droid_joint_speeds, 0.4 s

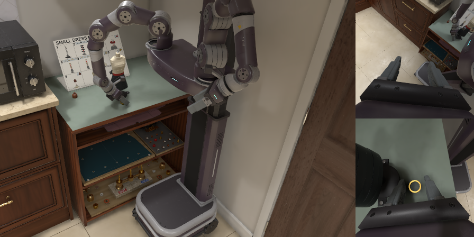R joints 38 76 37 72 -48 35 6, 156 -382 818, -62 -5 -78, -10 100 1, 50. L joints 70 1 30 116 -141 -68 -152, 252 331 1233, 42 -58 -70, -82 -58 -1, 69. Torso joints 899. Base. Camera 941 1085 1884, -52 -63 -58, -80 59 7

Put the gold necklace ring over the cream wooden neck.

[0.01, 0.00, -0.01, 0.00, 0.01, 0.00, -0.02, 1.00, 0.00, 0.00, 0.00, 0.00, 0.00, 0.00, 0.00, 0.26, 0.000, 0.000, 0.000, 0.000]
